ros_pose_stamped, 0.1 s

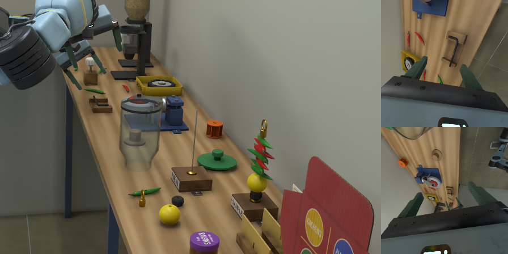R 428 -186 260, 30 40 -87, -94 -6 -35, 110. L 467 177 94, 57 -1 -82, -82 0 -57, 81. Base. Camera 189 -1761 643, 29 90 -33, 96 -28 8
right_pose: {position: {x: 0.4282, y: -0.1859, z: 0.2598}, orientation: {x: -0.727, y: 0.635, z: 0.022, w: 0.258}}
right_gripper: {position: 0.1100}
left_pose: {position: {x: 0.4668, y: 0.1767, z: 0.0939}, orientation: {x: -0.674, y: 0.675, z: -0.214, w: 0.210}}
left_gripper: {position: 0.0808}
base: {forward: 0.0000, left: 0.0000, turn_left: 0.000}

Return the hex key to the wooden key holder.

left_pose: {position: {x: 0.4662, y: 0.1768, z: 0.1256}, orientation: {x: -0.666, y: 0.669, z: -0.233, w: 0.233}}
left_gripper: {position: 0.1096}
base: {forward: 0.0001, left: 0.0000, turn_left: 0.000}
